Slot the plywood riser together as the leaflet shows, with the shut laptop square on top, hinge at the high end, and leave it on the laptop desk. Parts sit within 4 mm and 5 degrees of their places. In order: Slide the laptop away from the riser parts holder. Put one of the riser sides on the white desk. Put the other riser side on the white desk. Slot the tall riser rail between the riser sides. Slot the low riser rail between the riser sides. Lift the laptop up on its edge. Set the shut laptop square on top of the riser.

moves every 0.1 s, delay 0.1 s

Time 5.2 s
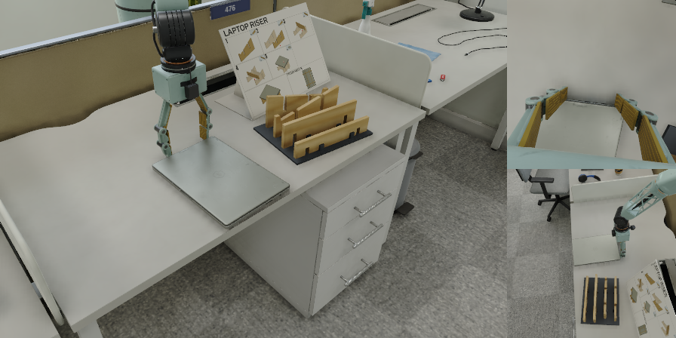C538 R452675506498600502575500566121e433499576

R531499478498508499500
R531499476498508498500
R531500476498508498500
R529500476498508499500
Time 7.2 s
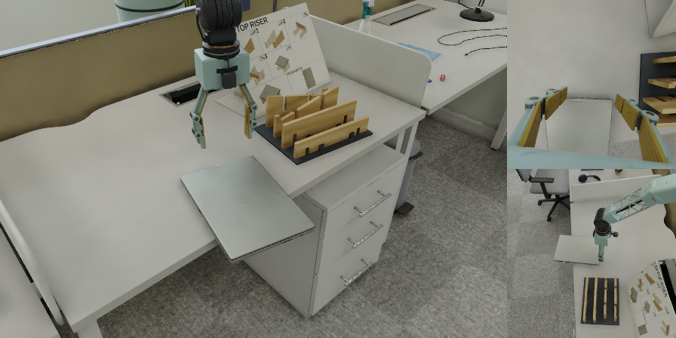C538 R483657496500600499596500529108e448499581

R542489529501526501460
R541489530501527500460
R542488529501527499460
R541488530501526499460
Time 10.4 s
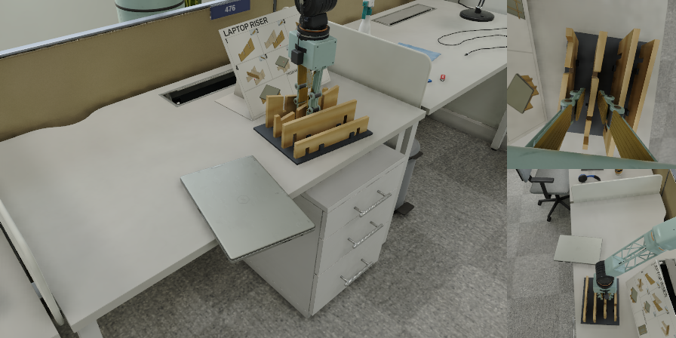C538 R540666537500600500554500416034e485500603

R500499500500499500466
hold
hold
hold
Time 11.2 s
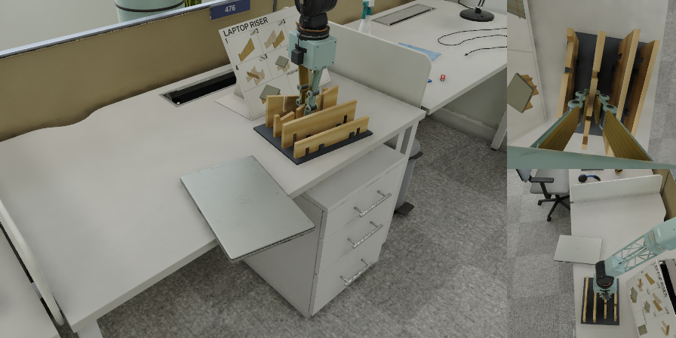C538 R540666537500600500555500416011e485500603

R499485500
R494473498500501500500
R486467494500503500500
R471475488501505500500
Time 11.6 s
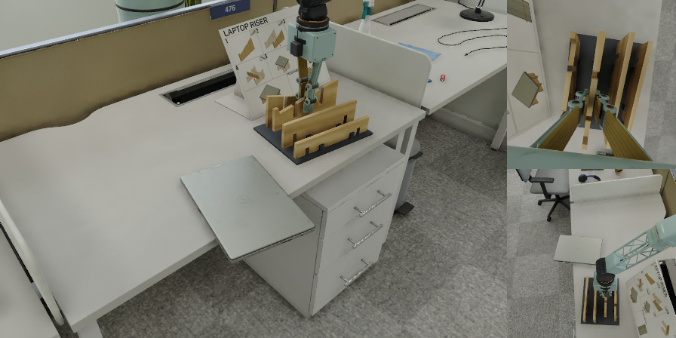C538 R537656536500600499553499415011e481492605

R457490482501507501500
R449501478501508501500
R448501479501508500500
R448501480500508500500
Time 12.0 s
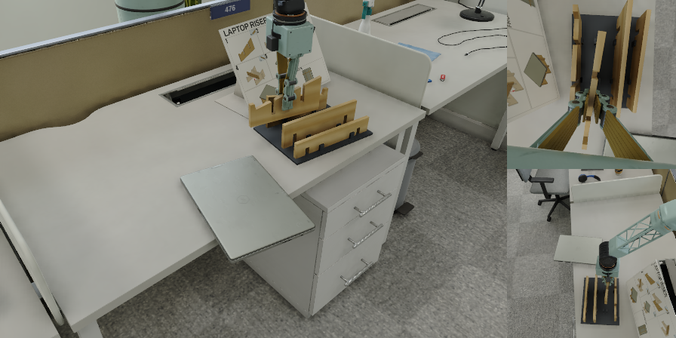C538 R517654528501600500543500410011e469488599

R448501481500508501500
R447500485500509502500
R446501489500509502500
R445501496500509501500
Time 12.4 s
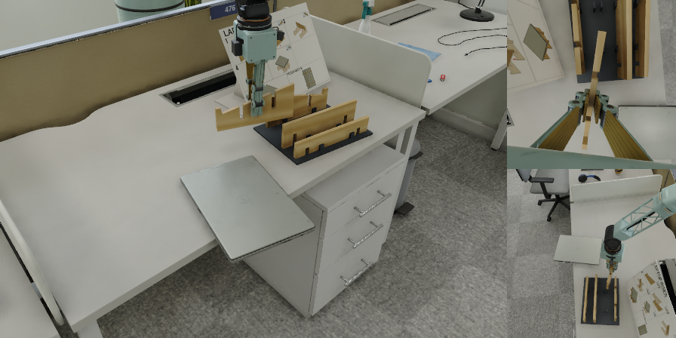C538 R494654522501600500531500405011e455485594

R445501502500509501500
R446500508500509502500
R447500514500509502500
R449501521501509502500
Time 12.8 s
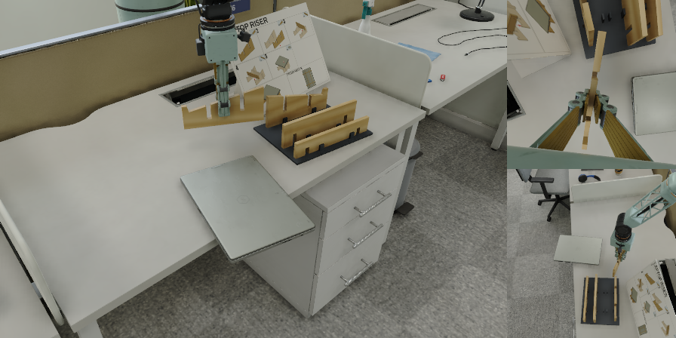C538 R468655526501600499516499401011e442478593

R450501525501508501500
R452501529501508502500
R454500531502508502500
R455500533502508502500
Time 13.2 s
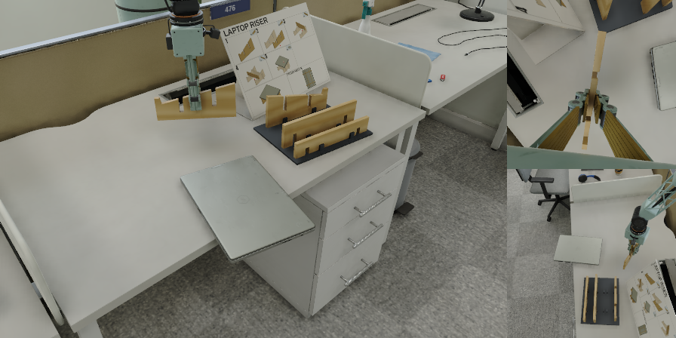C538 R450656537501600499506499400011e430470595

R456501531502508501500
R460505529502508501500
R467509524502506501500
R480513515502503502500
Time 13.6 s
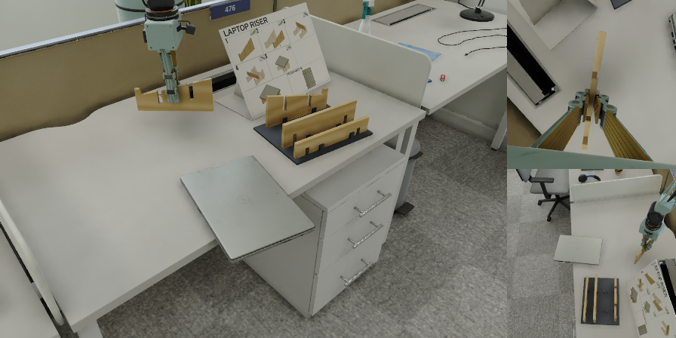C538 R433658549502600499495499400011e420465596

R492513506501501502500
R499509500
hold
R501500500500500500500
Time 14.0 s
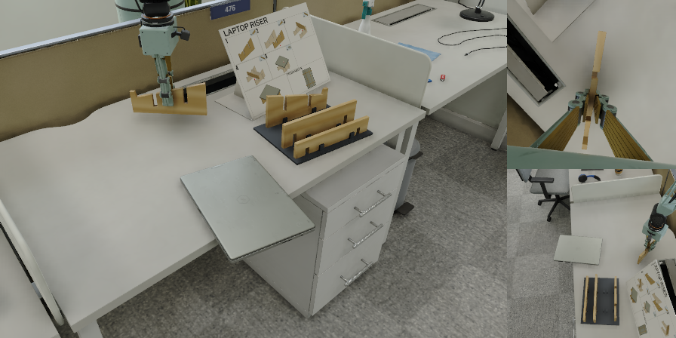C538 R431661550500600500494500400011e421468594

hold
hold
R500502500
R500505499
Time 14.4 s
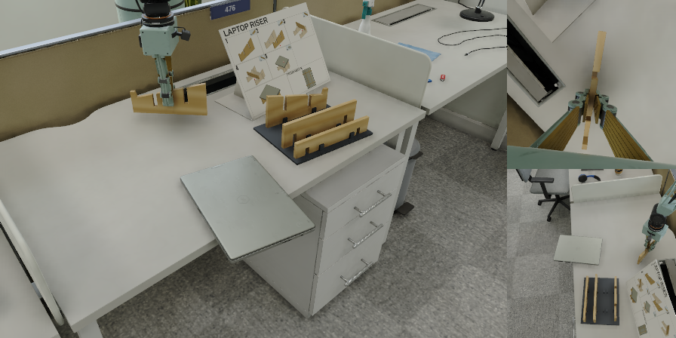C538 R431662550500600500494500400011e421468594

R500509499501500499500
R500511499
R500511499
R500508500
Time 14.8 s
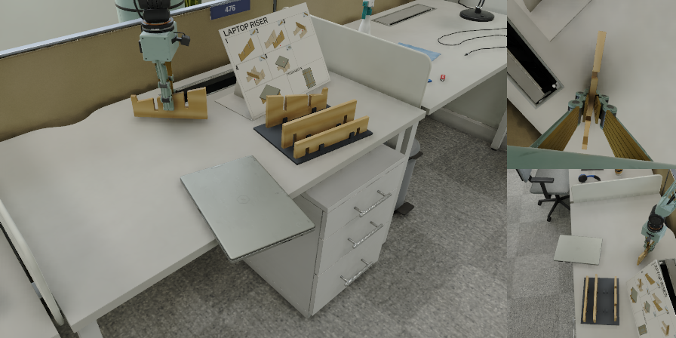C538 R431666550501600502494502400011e421472590

R500504500
hold
hold
R500500500500500500523
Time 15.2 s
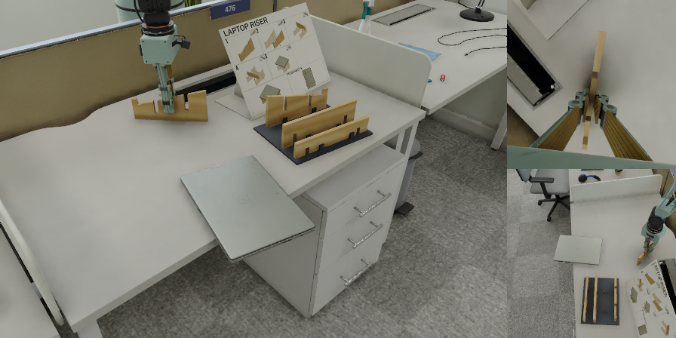C538 R431668550501600501494501400011e421473590

hold
hold
hold
R500499500
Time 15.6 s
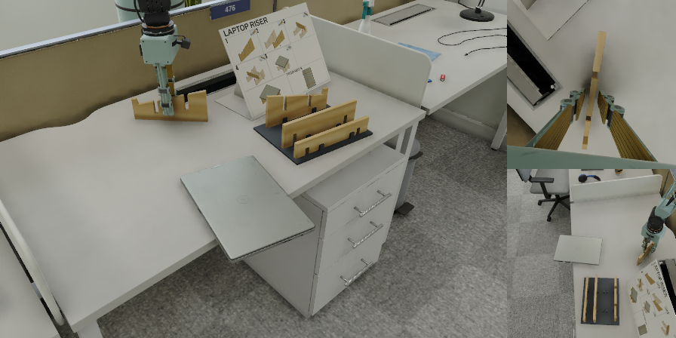C538 R431668550501600501494501400034e421473590

R500494500
R500487501
R500474501
R501463499
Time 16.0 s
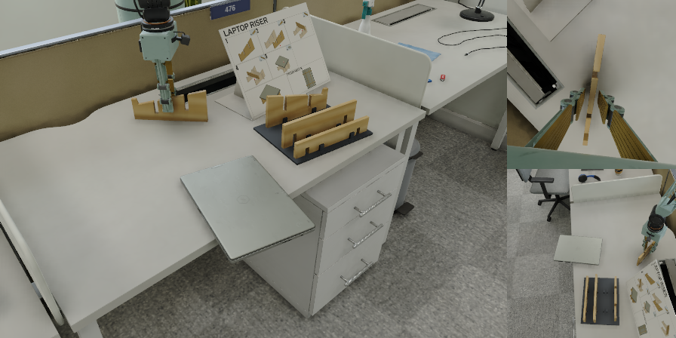C538 R431662550501600501494501400034e420468594

R507455497500499500500
R516458495500497500500
R532472491501495500500
R545488486501492500500
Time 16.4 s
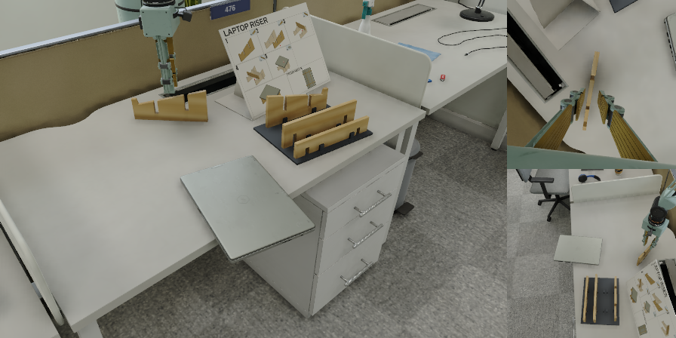C538 R438645548501600500497500400034e422458604

R551498483501491501500
R552499484500491500500
R553499485500491499500
R553500487500491499500
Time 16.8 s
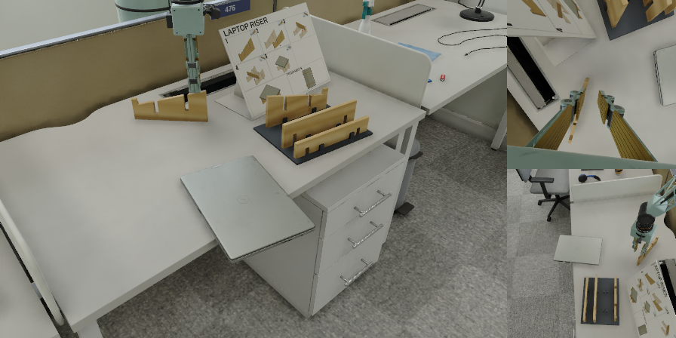C538 R459644541499600501511501401034e435463603

R553499490499490499500
R554499493499490498500
R554499497499491498500
R554499501499491498500
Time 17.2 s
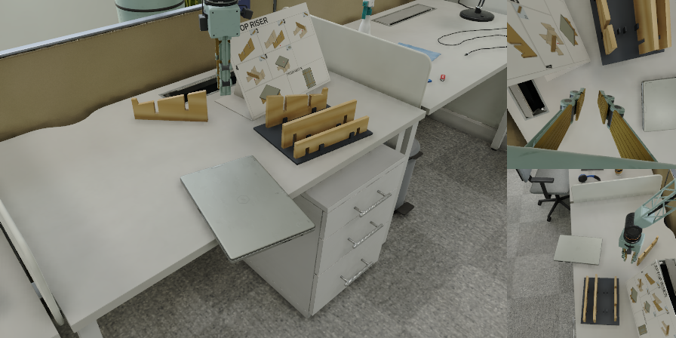C538 R482643538499600502525502403034e449468604

R554499506499490498500
R553499509499490498500
R552498513499491498500
R551498516499491498500
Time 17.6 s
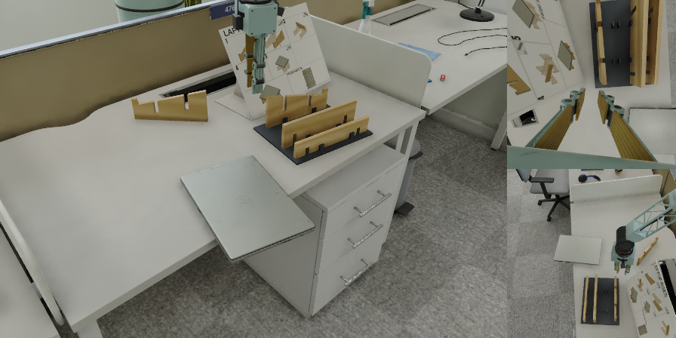C538 R505642541499600501538501408034e462472608

R551499518499491499500
R549499518500491499500
R545500517500492498500
R539499514500493498500
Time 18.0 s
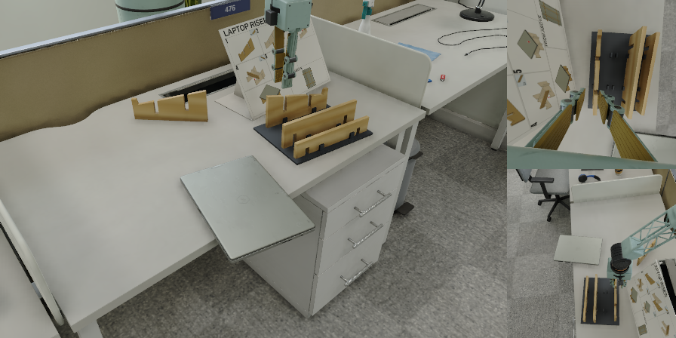C538 R526642548499600500550501413034e474475614

R528499510500495498500
R517500506
R506500503500499498500
hold
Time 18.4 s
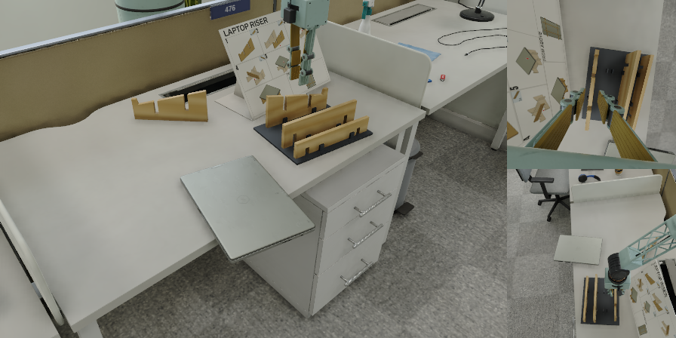C538 R534642551500600500554500416034e478476616

R500500500
hold
hold
hold
R500504500
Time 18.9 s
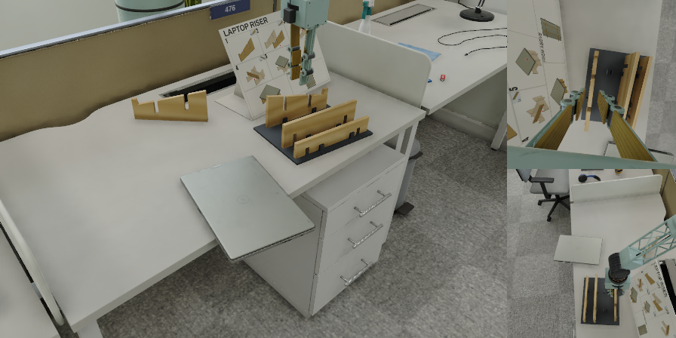C538 R534642551501600500554499416034e478476616

R500510500
R500519500
R500526500500500501500
R500530500
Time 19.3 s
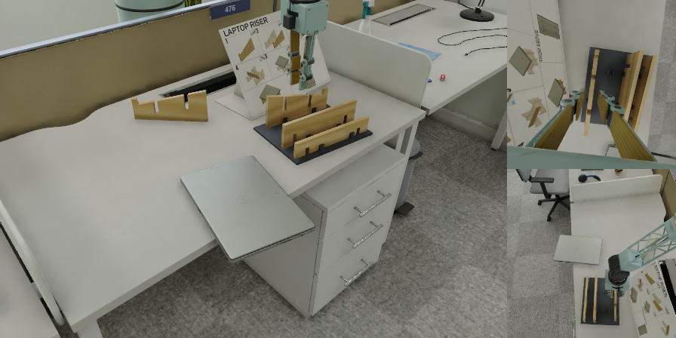C538 R534649551500600500554500416034e480480614

R500531500500500500500
R500530500
R500527500
R500521500
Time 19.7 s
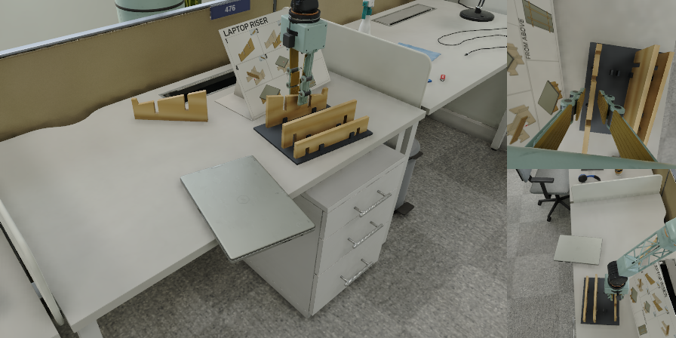C538 R534663551500600501554501416034e483489610

R500513500500500500466
R500506500
hold
hold
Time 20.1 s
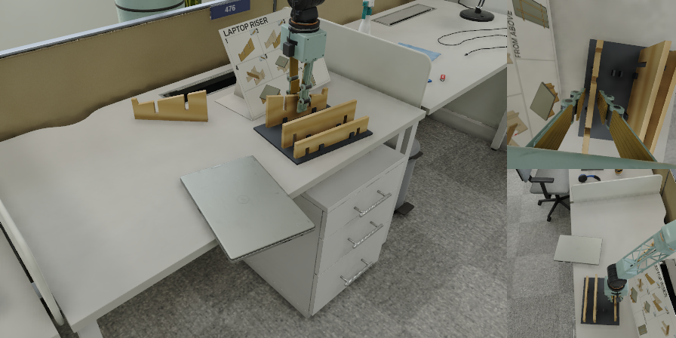C538 R534666551500600501554501416020e484491608

hold
hold
R500499500
R500494500
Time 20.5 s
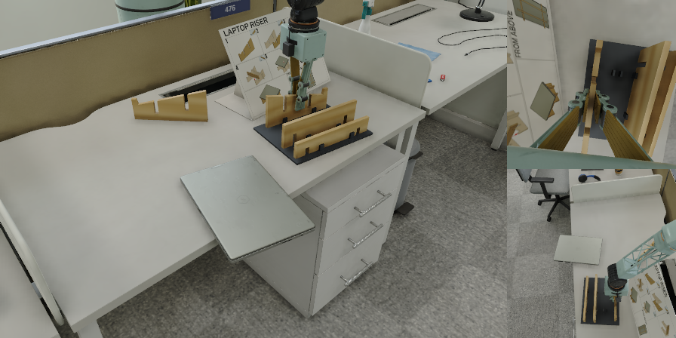C538 R534665551500600501554501416011e484491609

R500486499
R498474497500498500500
R494467493500494500500
R485475480500486500500
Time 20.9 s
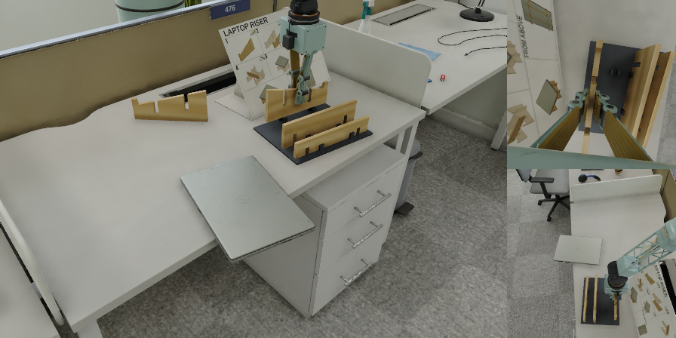C538 R533654549500600499560499420011e481485611

R475489467501478501500
R469501458501474501500
R468501457500472500500
R468500457499471499500
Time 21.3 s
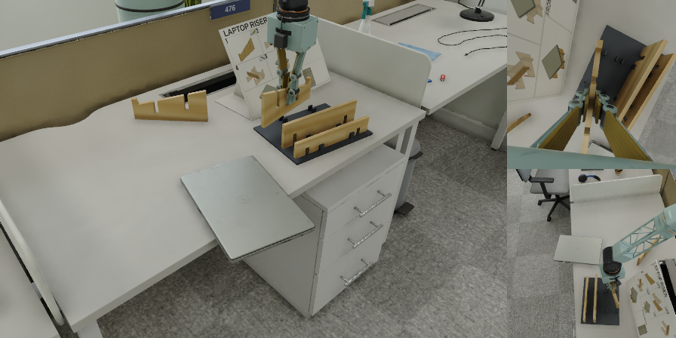C538 R521653534500600502583501445011e472487602

R467501458499472500500
R466501459498472501500
R465502462498472501500
R464501466498472500500
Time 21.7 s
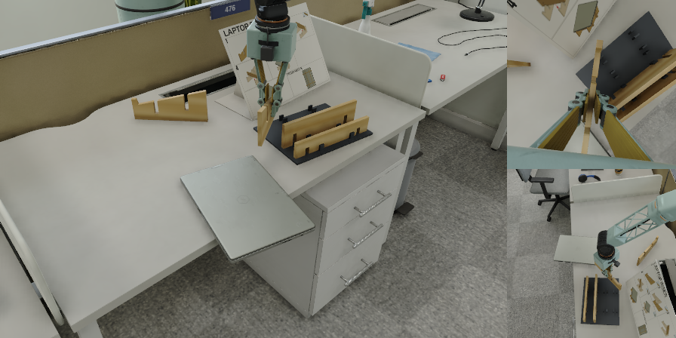C538 R507654517500600501599501485011e463492593

R463501469499472500500
R460500473499471500500
R458501476499471501500
R456501481498472500500
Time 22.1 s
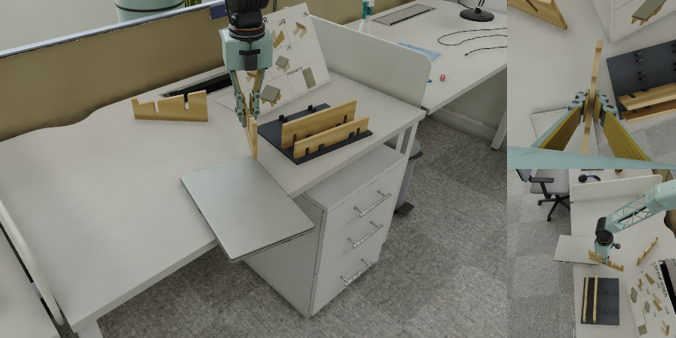C538 R490654505500600501596500528011e452494586

R455501484499472500500
R453501488499472501500
R452500491499472501500
R449500496500471501500
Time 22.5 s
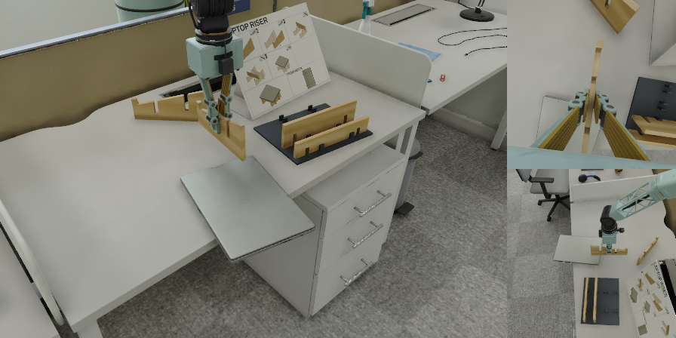C538 R470655500500600500576500565011e440491582

R448500499500472501500
R447500500500472501500
R447500500500472501500
R448501501500472501500
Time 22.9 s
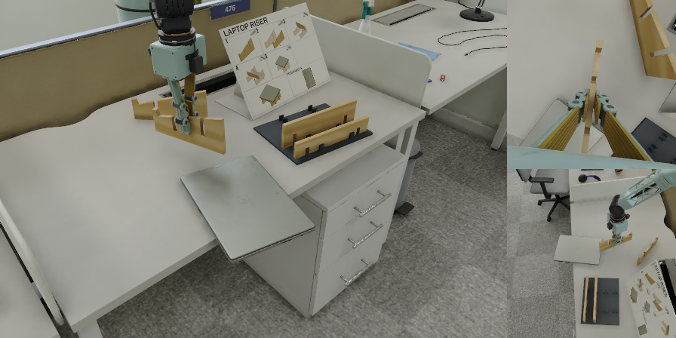C538 R447655500501600499541500591011e426487581

R451502501500474501500
R459505500500478502500
R469509500500484502500
R484513500500491502500
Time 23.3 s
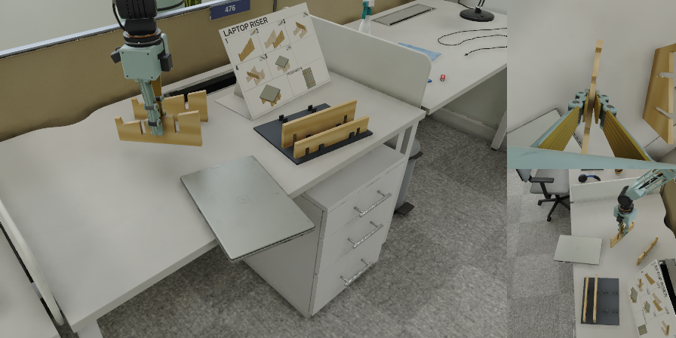C538 R429658500501600500509500600011e415486579

R494512500500497501500
R500507500
hold
hold
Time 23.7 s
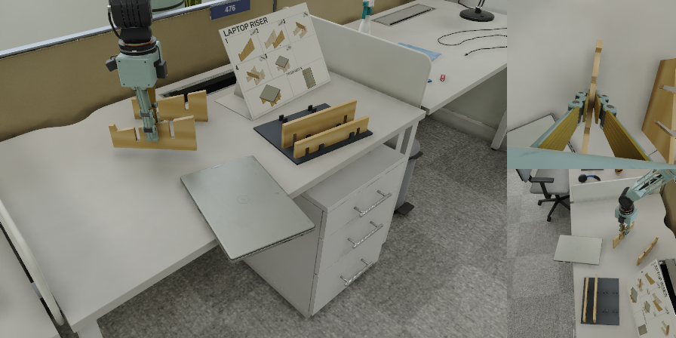C538 R428661500500600500507500600011e415489578

R500500500
hold
R500503501
R499506501499500500500
R499510501
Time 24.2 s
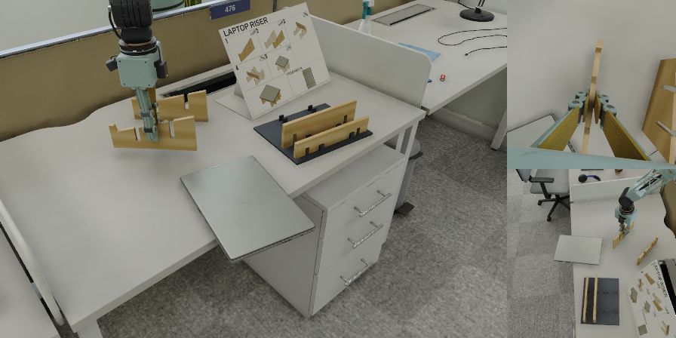C538 R428662500500600500507500600011e415489577

R500512500
R500512500
R500509500
hold
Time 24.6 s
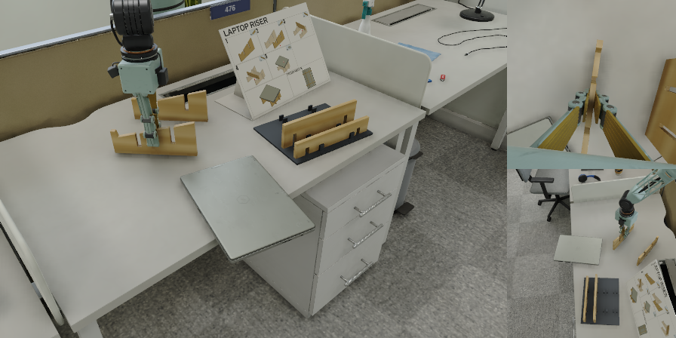C538 R428668500500600499507501600011e415492575

R500501500
hold
hold
R500501500500500500523
